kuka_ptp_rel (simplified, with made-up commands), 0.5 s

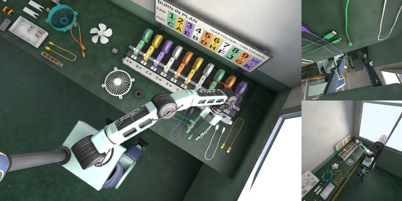R joints 24 84 -37 41 9 104 -38, 362 -369 72, -77 10 -63, -13 -99 0, 49. Torso joints 373. Base. Camera 201 -207 1232, 16 12 -98, 52 -85 -1

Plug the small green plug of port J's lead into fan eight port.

PTP_REL {A1 3.03, A2 7.07, A3 1.06, A4 -8.86, A5 0.44, A6 1.23, A7 2.41}
GRIP(30.0)
